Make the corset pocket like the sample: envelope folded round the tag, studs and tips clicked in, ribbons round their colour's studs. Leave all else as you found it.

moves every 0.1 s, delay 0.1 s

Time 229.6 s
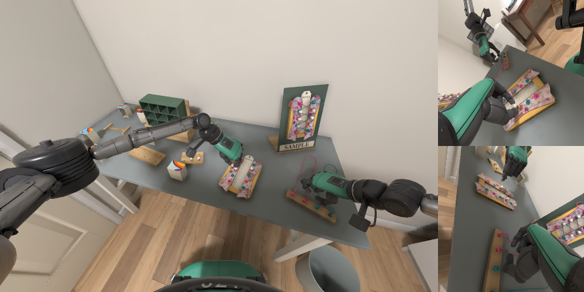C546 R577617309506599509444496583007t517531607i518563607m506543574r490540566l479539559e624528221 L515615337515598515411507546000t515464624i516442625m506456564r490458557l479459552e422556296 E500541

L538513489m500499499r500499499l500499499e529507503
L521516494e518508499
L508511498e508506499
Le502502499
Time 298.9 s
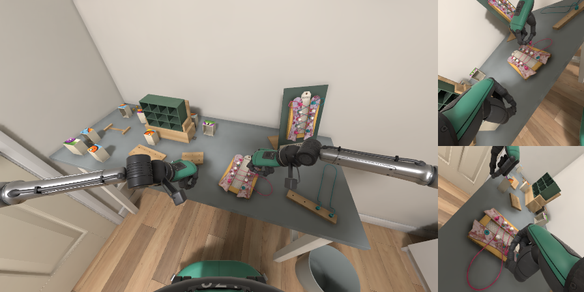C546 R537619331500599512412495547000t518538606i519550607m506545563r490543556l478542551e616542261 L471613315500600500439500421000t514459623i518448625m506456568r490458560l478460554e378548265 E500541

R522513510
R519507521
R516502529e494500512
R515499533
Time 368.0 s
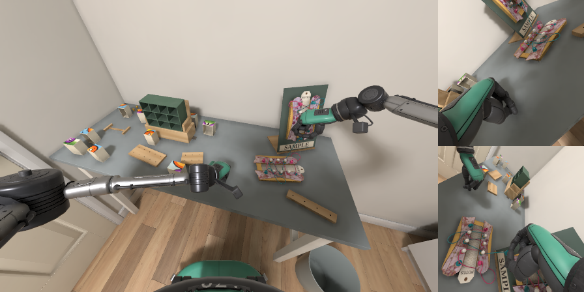C546 R575590355500599512412494547000t518539606i519550608m507545563r490543556l478542551e617532261 L500626326503600505453505412000t510453617i520463619m506452561r490456553l477456548e404565284 E500541

Lm500503504r500502504l502502504
Lm500502505r500502505l501502504
Lt502486495i501516492m500501505r500501504l501501503
Lt505468485i506532479
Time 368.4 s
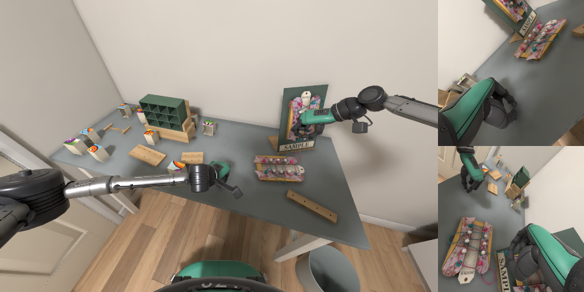C546 R575590355500599512412494547000t518539606i519550608m507545563r490543556l478542551e617532261 L499626326503600505453505412000t513467622i519449625m506456565r490458558l478459553e404565284 E500541

Lt506461477i511535471m500500499r500500499l501500500
Lt506470483i509526480m500500497r500499497l500499498
Lt506488494i504507495
Lt503506504i498490509m500500497r500499497l500499498
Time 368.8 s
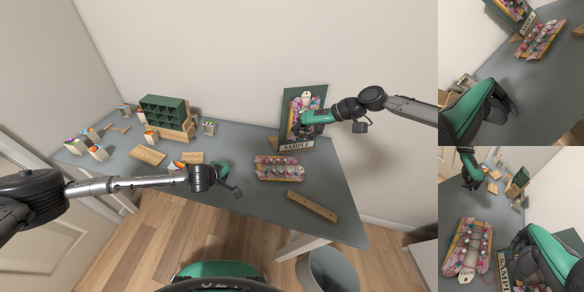C546 R575590355500599512412494547000t518539606i519550608m507545563r490543556l478542551e617532261 L500626326503600505453505412000t510444612i522474609m506456565r490458557l478459552e404565284 E500541

Lt503512506i500484511l500499498
Lt502518507i499480511m500499497r499499498
Lt502520508i500479510
Lm500500501r500500501l501501501
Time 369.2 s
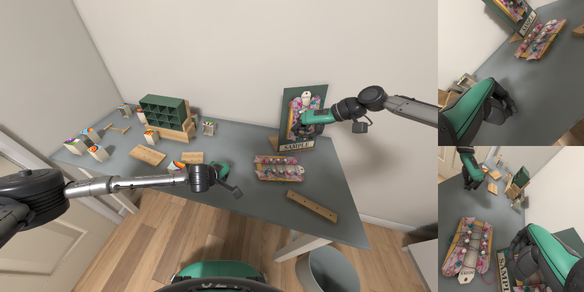C546 R575590355500599512412494547000t518539606i519550608m507545563r490543556l478542551e617532261 L500626326503600505453505412000t510455618i520460620m506455562r490457555l478457550e404565284 E500541

Lt502510503m500501504r500501503l501502503
Lt502493498i501508497m500501505r500502504l501502504
Lt504473488i504527484r500501503
Lt507461477i506537470m500500501r500500501l500500501
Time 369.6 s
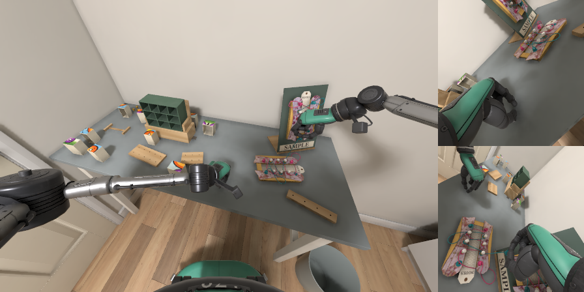C546 R575590355500599512412494547000t518539606i519550608m507545563r490543556l478542551e617532261 L500626326503600505453505412000t512462621i521454623m506456566r490458558l479460553e404565284 E500541

Lt507469482i507529477m500500497r500499498l500499498
Lt506488494i504507495
Lt504504504i500491508m500500497r500499497l500499498
Lt503510506i500486510m500499497l500499498
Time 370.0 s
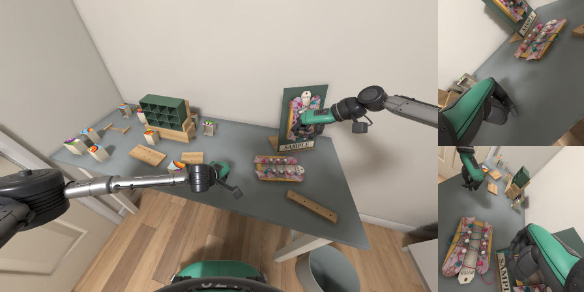C546 R575590355500599512412494547000t518539606i519550608m507545563r490543556l478542551e617532261 L500626326503600505453505412000t510444613i522473611m506455564r490458557l478459552e404565284 E500541

Lt502516507i499482511m500499497r500499498
Lt502523509i500477512m500499497r500499498l500499498
Lt501518506m500500501r499500500l501500500
Lm500501504r500501502l501501502
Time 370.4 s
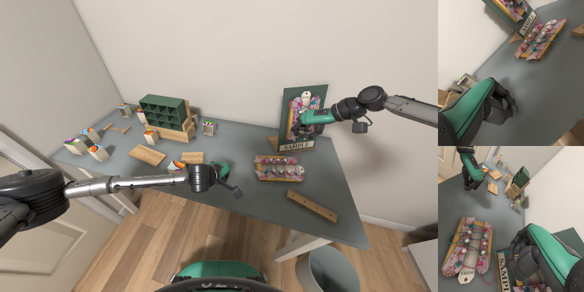C546 R575590355500599512412494547000t518539606i519550608m507545563r490543556l478542551e617532261 L500626326503600505453505412000t510459620i520455623m506454560r490456555l478457550e404565284 E500541

Lt502495498i501507497m500502506r500502504l501502504
Lt504474488i504527484
Lt507461477i506537470m500500501r500500501l500500501
Lt507470483i507528478m500500497r500499498l500499498
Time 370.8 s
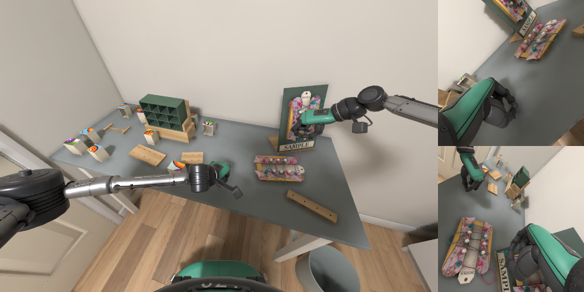C546 R575590355500599512412494547000t518539606i519550608m507545563r490543556l478542551e617532261 L500626326503600505453505412000t509457618i519459620m506456566r490458559l478459553e404565284 E500541

Lt506489495i504506496
Lt504504504i500491508m500500497r500499498l500499498
Lt503511506i500485510m500499497r500499498l500499498
Lt502518508i500481510r500499498
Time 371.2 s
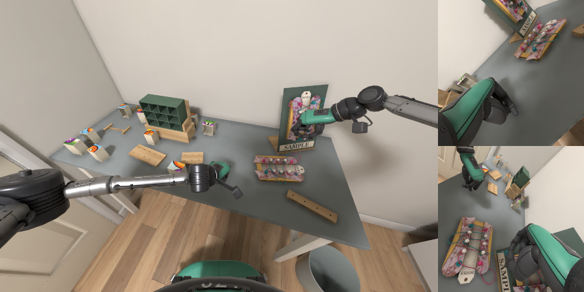C546 R575590355500599512412494547000t518539606i519550608m507545563r490543556l478542551e617532261 L500626326503600505453505412000t511445614i521471613m506455563r490457556l478458551e404565284 E500541

Lt501522509i499477511m500499497r500499498l500499498
Li501483508m500500501r500500501l501500501
Lm500501504r500501503l501501503
Lt502502501i500500501m500501506r500502504l501502504
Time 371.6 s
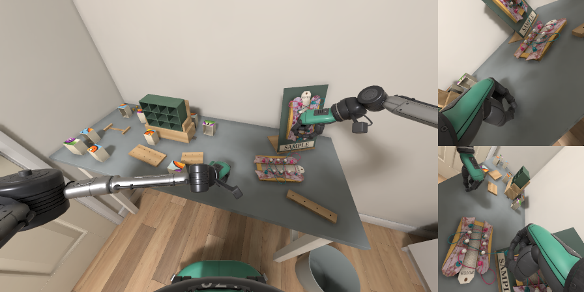C546 R575590355500599512412494547000t518539606i519550608m507545563r490543556l478542551e617532261 L500626326503600505453505412000t511466623i520449624m506455561r490457555l478457550e404565284 E500541

Lt504480492i503520490m500501505r500501504l501502503
Lt506464481i506535476m500500502r500500501
Lt507463477i510533473m500500498r499499499l500499499
Lt507473485i508525482m501500497r499499497l500499498
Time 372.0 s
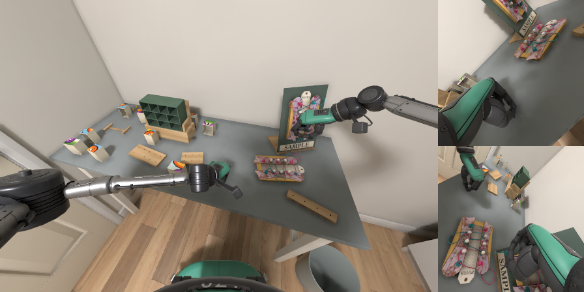C546 R575590355500599512412494547000t518539606i519550608m507545563r490543556l478542551e617532261 L500626326503600505453505412000t509454618i520463617m506456567r490458559l479460553e404565284 E500541

Lt505496499i502498502m501500497
Lt503507505i500488509m500500497r500499498l500499498
Lt503513507i500484510r500499498
Lt502521509i501480511m500499497r500499498l500499498
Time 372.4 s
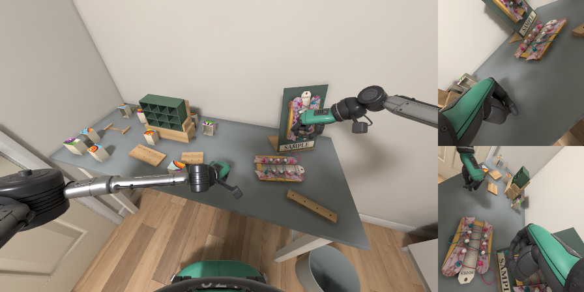C546 R575590355500599512412494547000t518539606i519550608m507545563r490543556l478542551e617532261 L500626326503600505453505412000t511446615i518468614m507455563r490457556l478458551e404565284 E500541

Lt501521508i501482509m500499499
Li500488505m500500502r500501501l501501502
Lt502509502m500501504r500502503l501502503
Lt502490496i502510495m500502505r500502504l501502504
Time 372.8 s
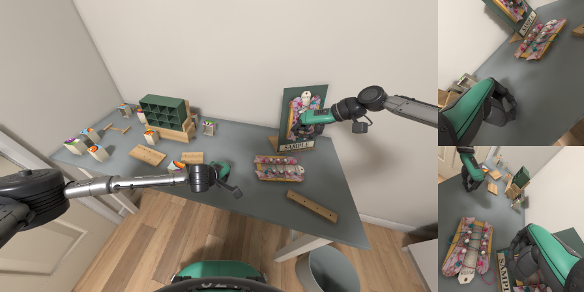C546 R575590355500599512412494547000t518539606i519550608m507545563r490543556l478542551e617532261 L500626326503600505453505412001t512467624i521448624m506455563r490457556l478458551e404565284 E500541

Lt504470487i504528484
Lt507460476i504536473m500500501r500500501l500500501
Lt507471483i505526481m500500497r500499497l500499498
Lt506491496i504506496r500499497
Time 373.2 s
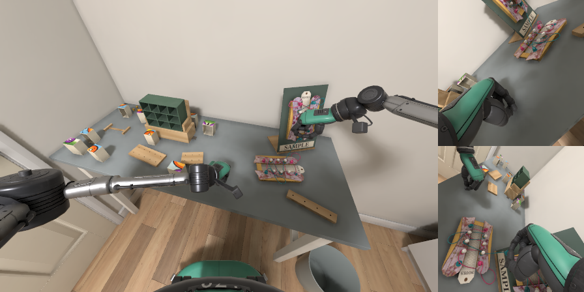C546 R575590355500599512412494547000t518539606i519550608m507545563r490543556l478542551e617532261 L500626326503600505453505412000t510444613i522473610m506456566r490458559l478460553e404565284 E500541

Lt504504504i501493506m500500497l500499498
Lt503511506i500487509r500499498l500499498
Lt502517508i500482510m500499497r500499498l500499498
Lt502522509i500478511r500499498l500499498
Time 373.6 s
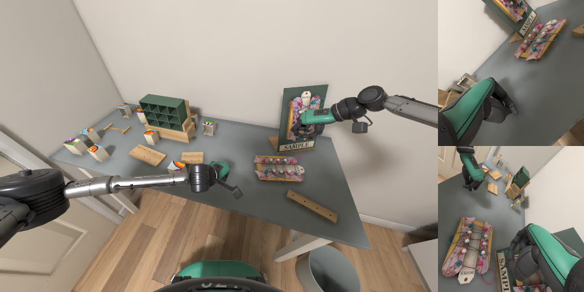C546 R575590355500599512412494547000t518539606i519550608m507545563r490543556l478542551e617532261 L500626326503600505453505412000t511449616i519467615m506455563r490457555l478458550e404565284 E500541

Lt501518506i501483507m500500501r500500501l501500501
Lm500501503r500501503l501501503
Lt502502500i500499500m500501505r500501504l501502504
Lt504480492i503520490m500501504r500501503l501501503
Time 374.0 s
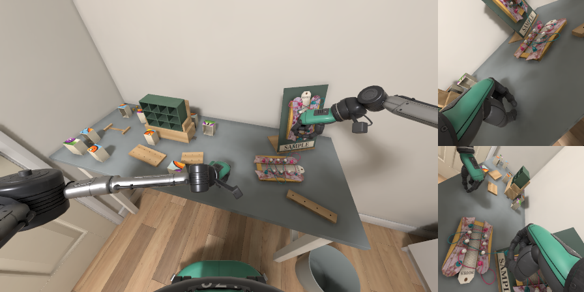C546 R575590355500599512412494547000t518539606i519550608m507545563r490543556l478542551e617532261 L500626326503600505453505412001t511468623i520448624m506456564r490457557l478459552e404565284 E500541

Lt507463481i506535478m500500502
Lt506463478i509533475m500499498r500500499l500499499
Lt507472484i508523483m500500497r500499497l500499498
Lt505496499i502499501m500500497
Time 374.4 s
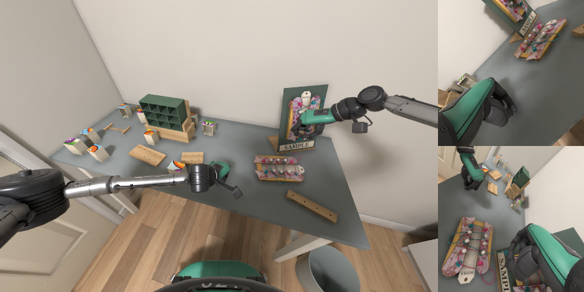C546 R575590355500599512412494547000t518539606i519550608m507545563r490543556l478542551e617532261 L500626326503600505453505412000t510444613i522474610m506455565r490458558l479459553e404565284 E500541

Lt504507505i500488508m500500497r499499498l500499498
Lt503514507i500484510r499499498
L505494503500501500500t501521509i501479511m500499497r500499498l500499498
L517481512500504500500t501521508i502482509m500499499l500500499
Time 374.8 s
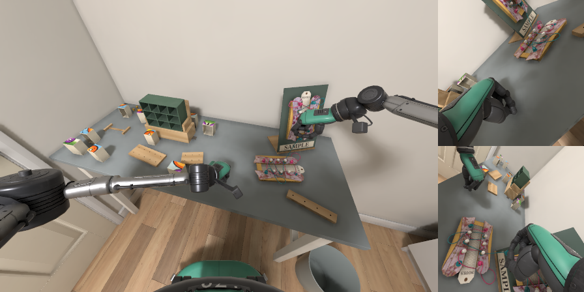C546 R575590355500599512412494547000t518539606i519550608m507545563r490543556l478542551e617532261 L500626326502600505453505412000t511450617i520462617m506455562r490457555l478458550e405564284 E500541

L525474519500508500500t501515505m500501502r500501502l501501502
L527481520500513500500t502504501i500498500m500502505r500502504l501502503
L524491519500518500500t503479491i503521489m500501505r500502504l501502504
L522496517500520500500t506463480i506535476r500500502l500501502e516485515
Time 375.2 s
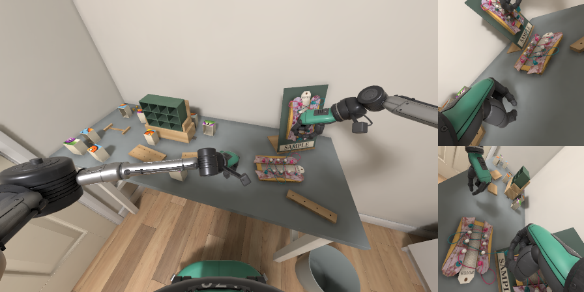C546 R575590355500599512412494547000t518539606i519550608m507545563r490543556l478542551e617532261 L510618334503600504441505420000t512465623i520451623m506456565r490458558l478459552e412560291 E500541

L521496517500519500500t507465479i509532476m500499499r500499499l500499499
L522496518500519500500t508476487i508519486m500500497r500499497l500499498
L522496518500520500500t504500500i502495504m500500497l500499498
L522496518500520499500t503508505i500487509m500500497r500499498l500499498
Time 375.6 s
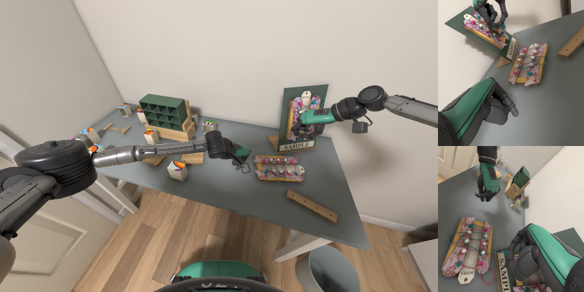C546 R575590355500599512412494547000t518539606i519550608m507545563r490543556l478542551e617532261 L519617341503600503420504440000t510444613i522473610m506455564r490457557l478459552e421554297 E500541

L521496517500519499500t503515507i500483511r500499498l500499498
L521496517500519500500t501522509i500478512m500499497r499499498l500499498
L522496518501519500500t501520507i501482509m500500499l500500499
L523496518501520500500i500488505m500501503r500501502l501501502
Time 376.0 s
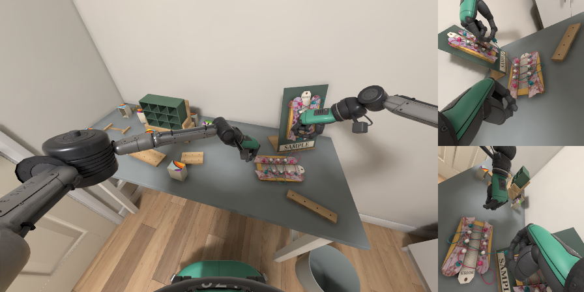C546 R575590355500599512412494547000t518539606i519550608m507545563r490543556l478542551e617532261 L529615349504600501407504465000t510458620i521455621m506454561r490456554l478457549e435553300 E500541

L523501517500518500500t502502501i500501500m500501505r500502504l501502504
L524511515500513499500t503478491i503522488m500501505r500502504
L522519512501507499500t506462480i506536475m500500502r500500502
L515521508t507465478i509532475m500500498r500499499l500499499
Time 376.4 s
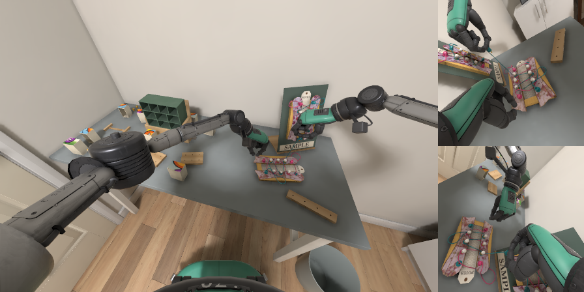C546 R575590355500599512412494547000t518539606i519550608m507545563r490543556l478542551e617532261 L539618356506600500401505487000t510461621i518456621m506456566r490458559l478459553e457555297 E500541

L508519505t508476487i507520486r500499497l500499498
L503517502t504500501i501494505m500500497
L500513501t503508505i500487509m500499497r500499498l500499498
L499506501t503514507i500483511r500499498l500499498
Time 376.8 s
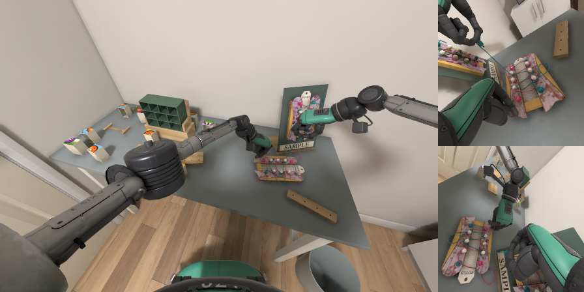C546 R575590355500599512412494547000t518539606i519550608m507545563r490543556l478542551e617532261 L542626357506600500401506488000t510445613i521471612m506455563r490457556l478458551e468555293 E500541

L499502500500500500500t502522509i501478512m500499497r500499498l500499498
Lt502517507i502484509m500501500l501500500
L499502500t504497499i503503498m500501503r500501502l501501502
Lt507480489i506519485r500501503l501501503
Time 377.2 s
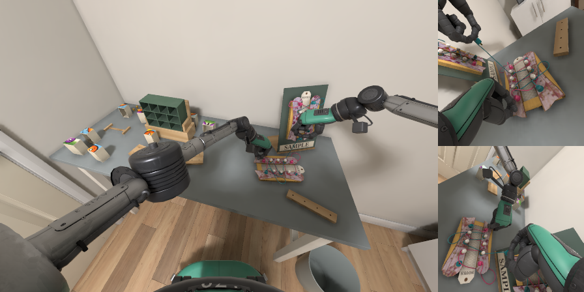C546 R575590355500599512412494547000t518539606i519550608m507545563r490543556l478542551e617532261 L543626358506600501401506488000t510453617i520462619m506455561r490456554l478458550e468555293 E500541

Lt509475485i507523480l501501502
Lt509478487i506518485m500500499r499500500
Lt508485491i503509493m500500499l500500499
Lt507489494i501504498
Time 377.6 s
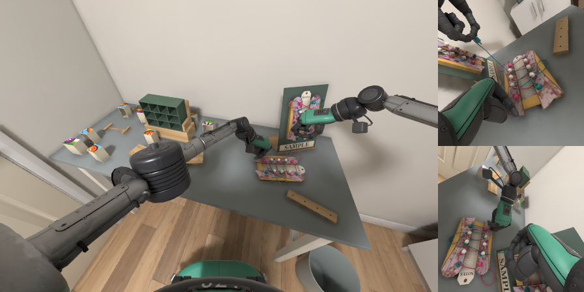C546 R575590355500599512412494547000t518539606i519550608m507545563r490543556l478542551e617532261 L542627357506600500401506488000t511440611i523478607m506454563r490457557l479459552e468555293 E500541

Lr500499499
Li501505496
L500500500t506489494i501507494
Lt505494497i501502498m500500498r500499498l500499499
Lt504500500i500496503m500499498l500499498
Lt503506504i499490508r500499498
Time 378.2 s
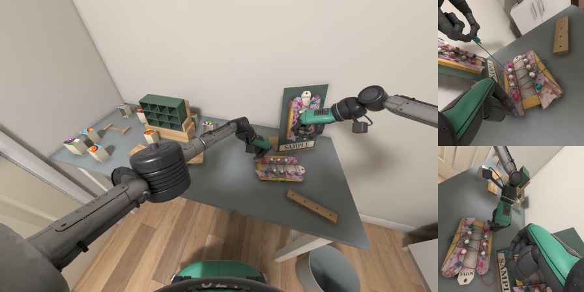C546 R575590355500599512412494547000t518539606i519550608m507545563r490543556l478542551e617532261 L542627357505600500401506488000t512441612i522477609m506453563r490456555l478458550e468555293 E500541

Lt502513506i498485510m500499498r500499498l500499498
Lt502519508i498480512m500499498r500499498
Lt502523508i498476512m500501498r500499499l500499500
Lt503516506i500484508m500503501r500501502l501501503
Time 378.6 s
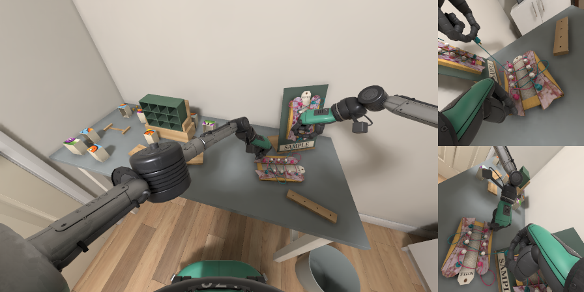C546 R575590355500599512412494547000t518539606i519550608m507545563r490543556l478542551e617532261 L543626357506600501401506488000t511449616i519467617m506452561r490456553l477457548e469555293 E500541

Lt505496499i503504498m500503504r500502504l502502504
L499505500t508479489i506519485
R502501501500503500500 L499506500t509475484i507522480m500500501r500500501
R510503502500510500500 L500507500t509478487i505518484
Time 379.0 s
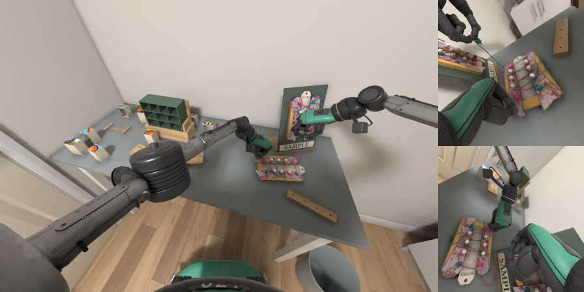C546 R575590355500599512412494547000t518539606i519550608m507545563r490543556l478542551e617532261 L542626358506600501401506488000t511446615i521472613m506455565r490458557l479459552e469555293 E500541

R517505502500515500500e505496489 L500505500t508485491i503510491m500500499r500499499l500500499
R514504501500513500500 Lt507490495i501504497
Lt507490496i500502499m500501499
Li500503498
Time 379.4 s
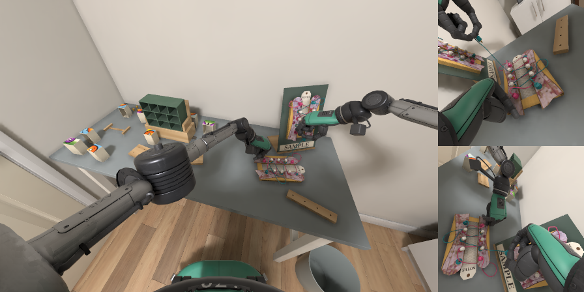C546 R580592356502599511422494562000t518539606i519550608m507545563r490543556l478542551e618531258 L542628358506600501401506488000t513439610i523479607m506454564r490457556l478459551e471555292 E500541

Lt505491495i501503497l500499500
L500500500i502504496
Li502503496m501501499
L500500500t504492494i502502497
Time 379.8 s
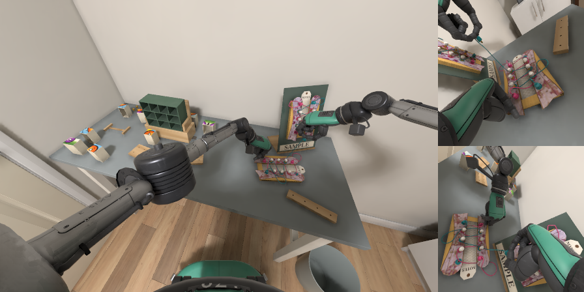C546 R580592356502599511422495562000t518539606i519550608m507545563r490543556l478542551e619531258 L543627358506600501401506488000t513439611i523479608m506453564r490457556l478458551e471555292 E500541

Li502502498
Lt503493494i502501499m500501499
Lt502499499i502496504m500500498r499499498l500499498
R506502500500506500500 L500500500t501506503i501491507m500499498
